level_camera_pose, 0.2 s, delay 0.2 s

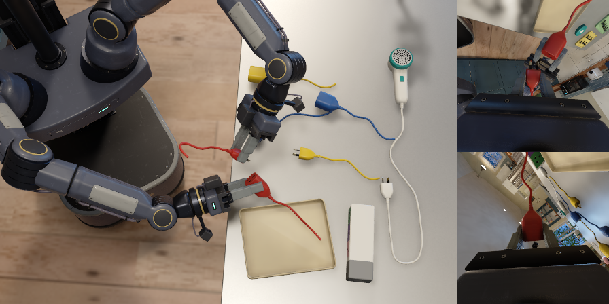R 10 1259 418, 96 -1 29, -16 79 59, 39. L -25 1209 478, -45 69 -56, 37 -43 -82, 29. Camera 1401, -4 93 37, 100 4 0
R503815355596499529484579559039 L494802370455569444537457418029

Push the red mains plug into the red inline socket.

R503813352594487532485566574030 L489800361453563438519439423000
